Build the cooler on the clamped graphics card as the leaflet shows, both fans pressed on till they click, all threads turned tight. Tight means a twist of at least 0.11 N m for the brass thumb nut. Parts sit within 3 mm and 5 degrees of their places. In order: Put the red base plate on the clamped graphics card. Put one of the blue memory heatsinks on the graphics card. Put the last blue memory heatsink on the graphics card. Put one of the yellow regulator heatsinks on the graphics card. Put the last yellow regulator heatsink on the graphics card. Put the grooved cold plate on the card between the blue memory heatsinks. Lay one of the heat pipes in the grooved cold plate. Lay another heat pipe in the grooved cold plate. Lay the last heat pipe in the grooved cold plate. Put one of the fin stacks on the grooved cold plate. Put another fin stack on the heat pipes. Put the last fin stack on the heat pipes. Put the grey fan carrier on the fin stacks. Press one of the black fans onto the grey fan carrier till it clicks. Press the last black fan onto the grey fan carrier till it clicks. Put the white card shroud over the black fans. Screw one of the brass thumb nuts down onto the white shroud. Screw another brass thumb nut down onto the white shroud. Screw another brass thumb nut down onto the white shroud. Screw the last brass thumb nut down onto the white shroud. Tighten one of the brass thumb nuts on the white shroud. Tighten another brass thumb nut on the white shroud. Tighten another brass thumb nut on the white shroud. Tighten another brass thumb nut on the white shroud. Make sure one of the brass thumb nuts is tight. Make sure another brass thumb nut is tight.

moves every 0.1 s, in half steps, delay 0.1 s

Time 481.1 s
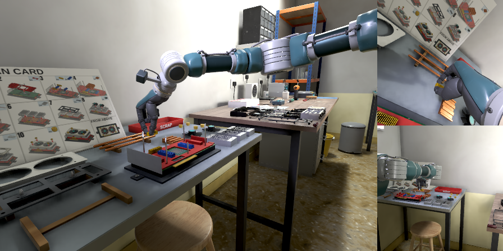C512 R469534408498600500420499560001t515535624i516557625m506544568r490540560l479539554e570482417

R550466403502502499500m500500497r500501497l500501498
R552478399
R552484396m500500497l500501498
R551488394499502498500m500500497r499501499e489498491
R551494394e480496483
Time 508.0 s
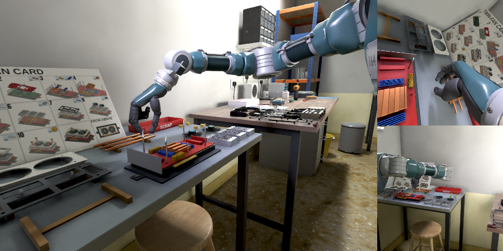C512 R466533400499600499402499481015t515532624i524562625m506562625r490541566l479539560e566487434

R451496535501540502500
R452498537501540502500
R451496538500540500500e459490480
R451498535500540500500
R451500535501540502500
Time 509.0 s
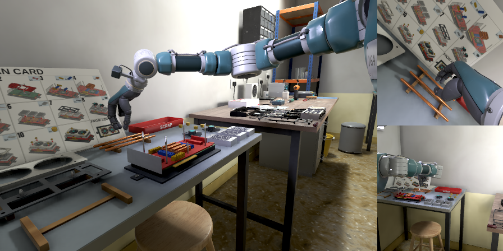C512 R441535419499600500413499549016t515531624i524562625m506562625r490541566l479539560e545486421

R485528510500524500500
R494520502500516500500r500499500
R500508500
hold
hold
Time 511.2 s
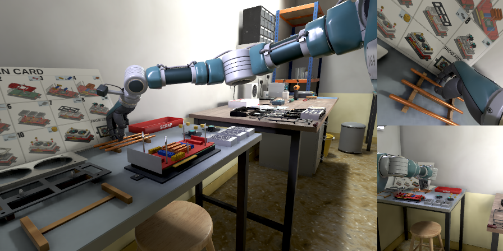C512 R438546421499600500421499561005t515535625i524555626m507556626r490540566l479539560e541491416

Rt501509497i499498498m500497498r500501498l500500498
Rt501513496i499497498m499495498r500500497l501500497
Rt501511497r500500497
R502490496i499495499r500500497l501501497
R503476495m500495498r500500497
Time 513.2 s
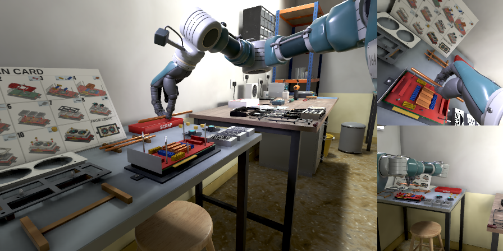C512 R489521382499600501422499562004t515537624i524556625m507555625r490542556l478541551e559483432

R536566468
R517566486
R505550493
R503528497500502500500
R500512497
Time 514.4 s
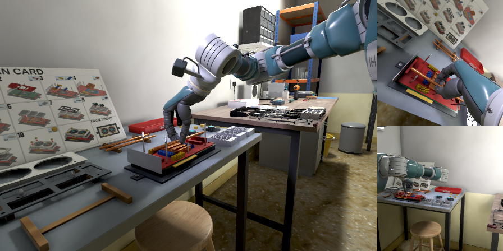C512 R494536378499600500421500561004t515537624i524556625m507555625r490542556l478541551e561492431

R502510499
R500510500e503498500
R500510497
R500510497
R500510497
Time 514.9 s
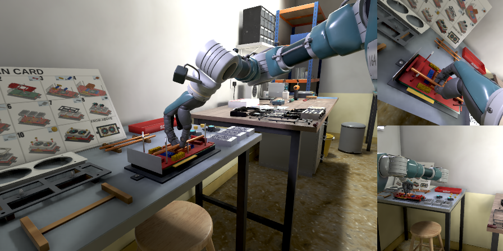C512 R494538378499600500421499561004t515537624i524555625m507555625r490542556l478541551e561492431

R502498499
R503498497
hold
hold
hold
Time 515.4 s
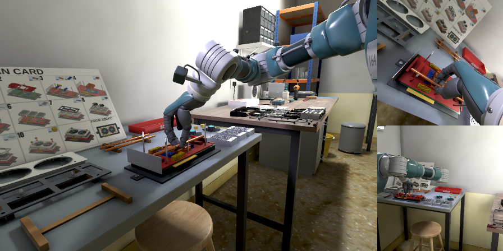C512 R494538378499600500421500561004t515536624i524555625m507555625r490542556l478541551e562492431

hold
Rt500506498i500498499m499497499
Rt500501500i500499500m500499500
Rt500499500i500501500m500501500
Rt500499500i500502500m500502500
Rt500498500i500503500m500502500
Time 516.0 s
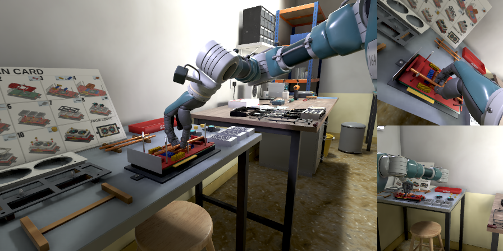C512 R494538378499600500421500561006t515535625i524556625m507556625r490542556l478541551e562492431

Ri500503500m500503500
Ri500503500r500500501l500500501
hold
Rm500501500r500499504l501498502
Rm500501500r500499504l500499502
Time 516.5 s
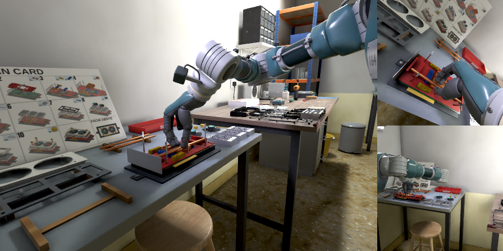C512 R494538378500600500421500561011t515533625i524560625m507559625r490542557l478541552e562492431

R500492497l501497504
R500478497r500500502l500499505
R490464506r500500502
R469458522r500500502l500501503
R445468540r500500502l501500502
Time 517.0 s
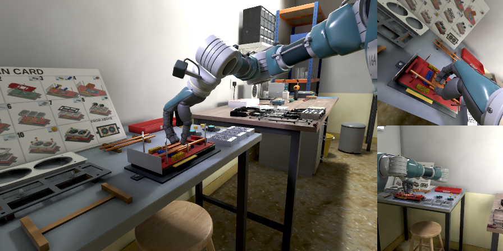C512 R492534379499600500421499561012t515533625i524560625m507560625r490541562l478539558e561489431

R426486555r500500502e494480502
R416502562r500500502e492486499
R413510565e488494495
R413514565r500499501e484502490
R413516565r500499501e477502486
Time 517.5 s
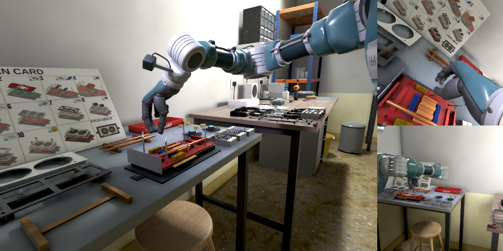C512 R473532394500600500421500561012t515533625i524560625m507560625r490541565l479539560e558487430

R413518565e471500483
R413518565
R418520561
R427518556
R443520542
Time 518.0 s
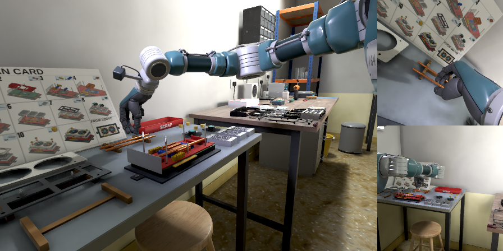C512 R452536410500600500421500561012t515533625i524560625m507560625r490540566l479539560e549487424

R464520526
R482518510
R494510502
hold
hold
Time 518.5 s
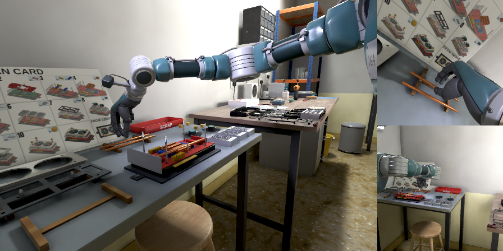C512 R445540415500600500421500561012t515533625i524560625m507560625r490540566l479539560e546488421

R502512499t500499500i500502500m500502500
R502524499500502503500t500498500
R503530497i500502500
R503522497
R502512499
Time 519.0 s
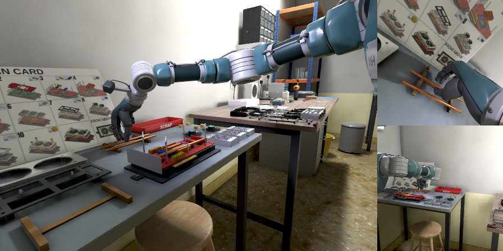C512 R445545415498600500421499562016t515531625i524562625m507562625r490540566l479539560e546491421

R500504497
hold
hold
hold
Rt500507500i500495500m499495500
hold
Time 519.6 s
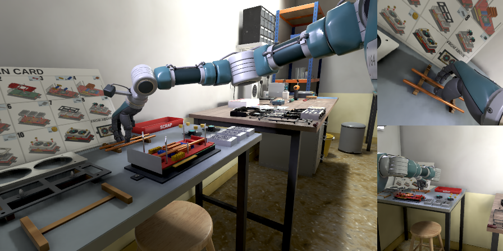C512 R445546415498600500421499562014t515532625i524561625m507561625r490540566l479539560e546492421

Rt500507500i500495500m500495500
Rt500506500i500495500m500495500
Rt500501500i500495500m500500499
Rt501505498i499498499m500498499
Rt501510496i499497498m500496498r500501498l500501498
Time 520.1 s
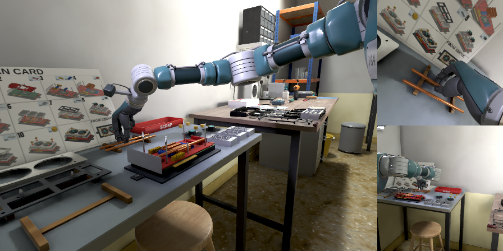C512 R445546415498600500421499562005t515536625i524556626m506557625r490540566l479539560e546492421

Rt501514495i499496498m500494498r500500497l501500497
R503492497i499495498r500500497l501500497e496490501
R505478496m499494497r500500497l501500497
R514462488t501511496r500500497
R533452471r500500497l500500498
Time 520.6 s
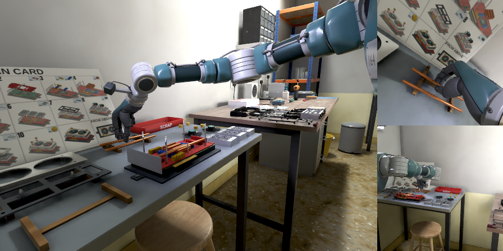C512 R446542415498600500421499562003t515538624i524557625m506557625r490540561l479539555e547489422

R552448457r500500497l500500498
R567448446
R575452440r500501498l500501498e531482526
R577454436
R578454434
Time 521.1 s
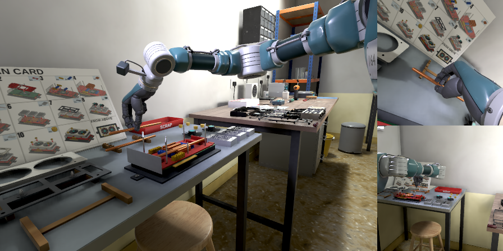C512 R462530402498600500421498562003t515538624i524557625m506557625r491541558l479540553e555485429

R579454436499502498500r499501499l500501499
R579456436
R579460436e508482506
R577480436r500501499l500501499
R574510438
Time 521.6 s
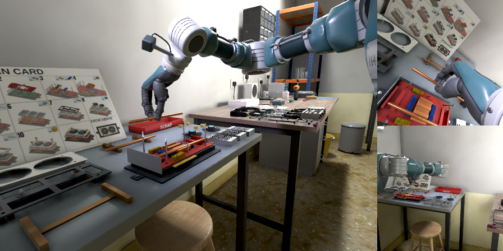C512 R481521387497600500422498563003t515538624i524557625m506557625r490542557l478541551e559482432

R560542450500502497500
R537562470
R515562484
R505548493
R502526496
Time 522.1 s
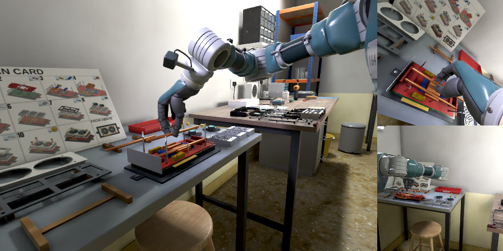C512 R490533380499600500423499563003t515538624i524557625m506557625r490542556l478542551e560490431

hold
R500502497
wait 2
R502500499
R502504499502498499500e500496500
R499508498503498497500e497496500
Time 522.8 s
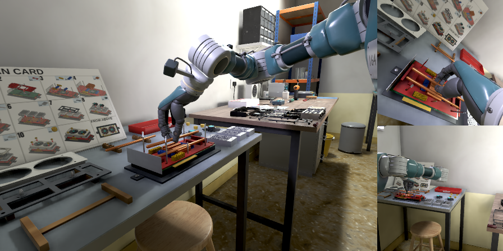C512 R490535380499600500422499563003t515538624i524557625m506557625r490542556l478542551e560491431

R499510498503498497500e496496498
R500510497
R502510499
R502510499
R500512497
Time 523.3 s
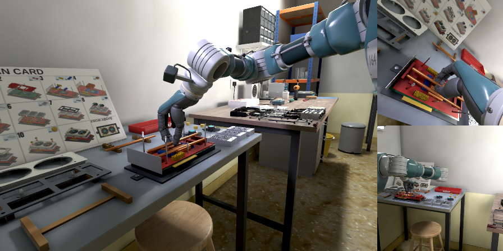C512 R490538381500600501422499562003t515538624i524557625m506557625r490542556l478542551e560491430

R500510497
R502498499
R502498499
hold
hold
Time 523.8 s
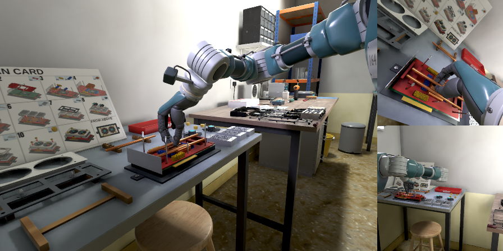C512 R489538381500600501422499562003t514538624i524557625m506557625r490542556l478542551e560491430

hold
Rt501511497i499494498r500501500
Rt501508498i499496499m500496499
Rt500502500i500499500m500499500r499500500
R500500497t500499500i500501500m500501500r500499500
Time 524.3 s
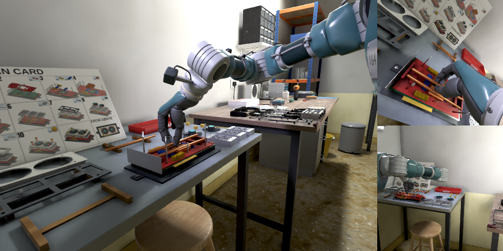C512 R490538381500600501422499562004t514538625i524557626m506557626r490543556l478542551e560491430

Ri500501500
Rt500498499i500502499m500502499
Rt500497500i500503500m500502500
Rt500497500m500502500
Ri500501500m500501500
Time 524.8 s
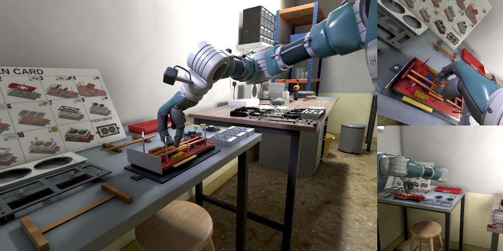C512 R489538381500600501422499562010t514535624i524560625m506560626r490542556l478542551e560491430

R500496497
R500482497t501498500
R496466501r500500502l500499501
R479456513r500499504l500498504
R457458530l501497504
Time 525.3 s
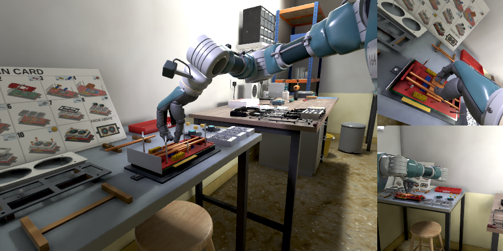C512 R488533382500600501422499562012t515533624i524560625m506561625r490542558l478541552e559489430

R432474546r500499506l501499505
R415492558e487484498
R409506563498498501500r500499504l500500503e483488493
R408510565r500500502
R408514565r500500502l500500502
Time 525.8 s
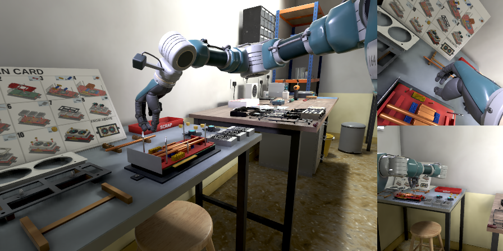C512 R468531396500600500421500562012t515533624i524560625m506561625r490540565l478539558e555485429

R411520562
R424530553
R441538541e476512479
R466538525500500503500e484512485
R485530510
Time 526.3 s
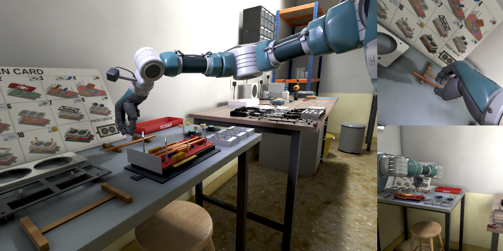C512 R450538408500600500421500562012t515533624i524560625m506561625r490540566l478539559e548487424

R497518500
hold
hold
hold
R502510499t500498500i500502500m500502500
R502522499501498502500
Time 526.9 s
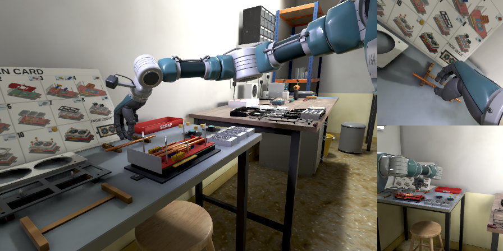C512 R450540408499600500421500561012t515533624i524560625m506561625r490540566l478539559e548489423

R502528499
R502524499
hold
R502504496
R500498497
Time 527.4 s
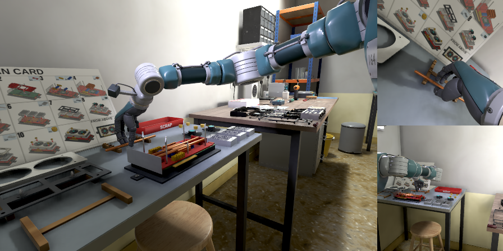C512 R450546408499600500421499561016t515531624i524562625m506562625r490540566l478539559e549491423

hold
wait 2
Rt500503500i500498500m500497500
Rt500505500i500496500m500495500
Rt500505500i500496500m500495500
Rt500505500i500496500m500495500
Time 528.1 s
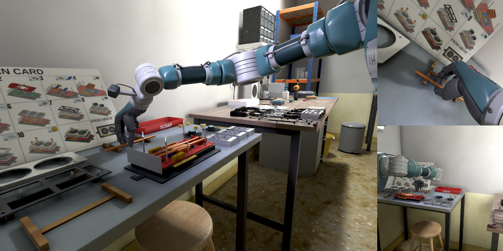C512 R450546408499600500421499561008t515535624i524559625m506558625r490540566l478539559e549491423

Rt500504500i500495500m500495500
Rt500499500i500495500m500499500
Rt500502499i499500500m500498499
Rt501508498i499499499m500497498r500500499l501500499
Rt501513496i499498498m500495497r500500497l501500497
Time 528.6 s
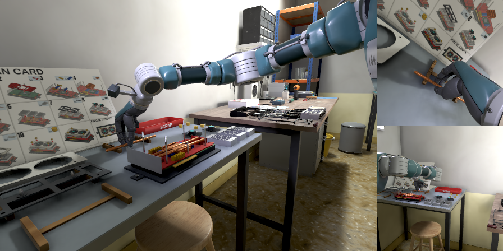C512 R450546408499600500421499561005t515536625i524556625m506556626r490540566l479539559e549491423

Ri499496498
R502496499i499495498m499494497r500500497l501500497
R502484499r500500497l500500498
R503468495l500500498
R514448485r500500497l500500498
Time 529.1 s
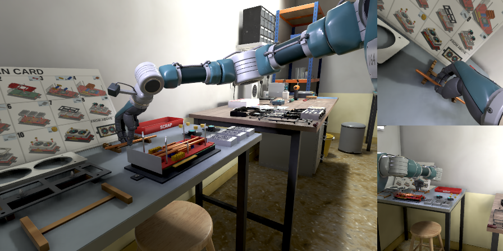C512 R450543408498600500421499561004t515538624i524557625m506556625r490540561l479539555e549490423

R530438474e509470516
R549432459500502500500m500494498r500501497l500501498
R563436447
R572444440
R575450437r499501498l500501499
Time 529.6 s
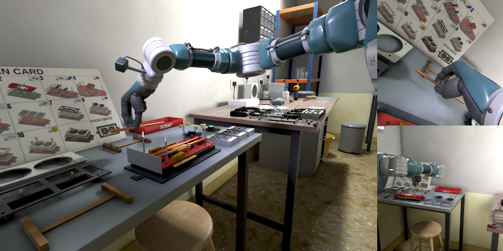C512 R462528399498600500421498561003t515538624i524557625m506556626r491541558l479540552e554484428

R577454436e513480512
R577460436502502499500
R575488440
R569522442t500510497r500502499l500501499
R548554461
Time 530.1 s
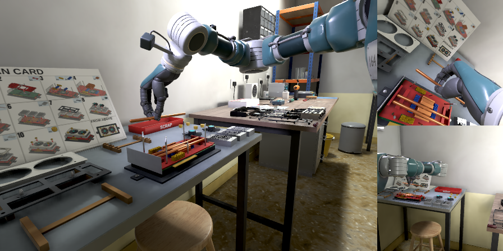C512 R481523384498600501422498562004t515538624i524557625m506556626r490542556l478542551e557483430

R526564478499500498500
R509556492
R503538495
R500518497
hold
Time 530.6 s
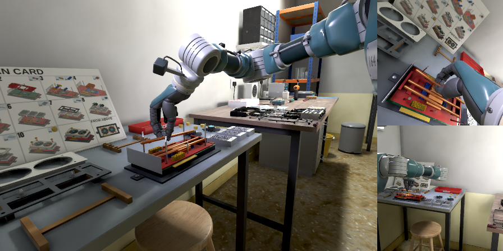C512 R484535382499600500422499562004t515537624i524556625m506556626r490543556l478542551e558490430

hold
hold
R500500497503498497500e496492498
R499504498508496493500e489488496
R497508497509494492500
R500512497
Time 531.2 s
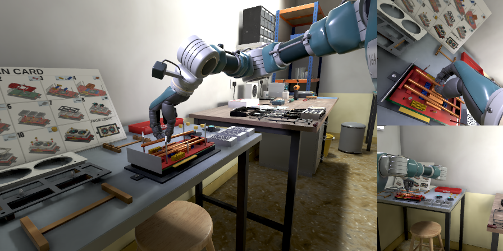C512 R484536382502600504420499560004t515537624i524556625m506556626r490543556l478542551e556489429

R502510499
R502512499
R500512497
R500512497
R500510497
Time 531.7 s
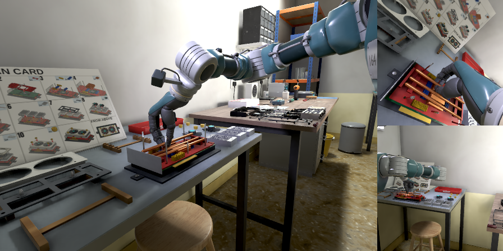C512 R484538382502600505420499560004t515537624i524556625m506556626r490543556l478542551e556490428

R502498499
hold
hold
hold
hold
hold
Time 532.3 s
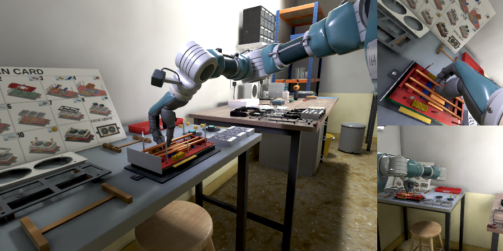C512 R484538382503600505420499560004t515537624i524556625m506556626r490543556l478542551e556490428

Rt500505498i500498499m500497498
Rt499500500i500499500m500499500
Rt500499500i500501500m500501500
Rt500499500i500502500m500502500
Rt500498500i500503500m500502500
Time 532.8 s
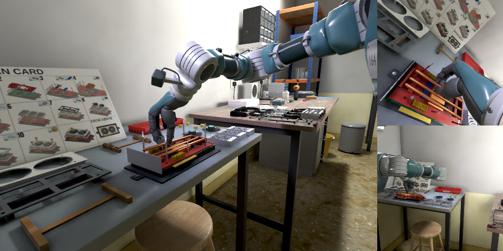C512 R484538382503600505420499560007t514536625i524557625m506558626r490543556l478542551e556490428

Rt500498500i500503500m500502500
Rt500498500i500501500m500502500
Ri500499500
R500494497i500499500
R500484497
R500476497m500501500r500499502l500499501
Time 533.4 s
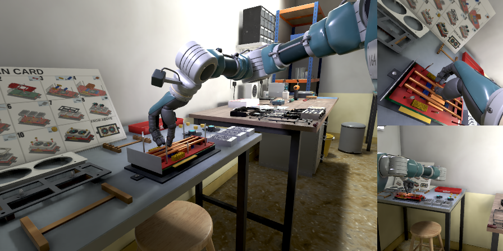C512 R484538382503600505420499560011t514534624i524559625m506560626r490543556l478542551e556489428

R500474497i500501500r500496504l501497503
R502480499t501500500r500499505l501498506
Rm500500499r500499503l501499504
Rr500501504l500500502
R500498497r500500503l500500502
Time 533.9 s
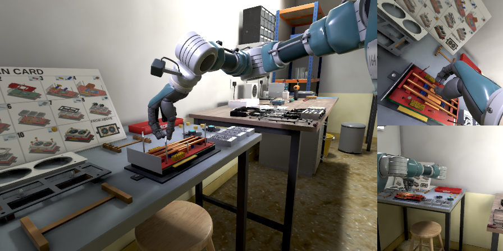C512 R484533382503600505420499560011t515534624i524560625m506561625r490541561l479540556e556488429

Rr500501503
Rt500497500i500503500m500503500r500500502
R500490497500496500500t500491500i500509500m500508500r500500502l500500502
R502478499500490500500t500486500i500514500m500513500
R503464500500480500500t500483500i500517500m500516500r500499501
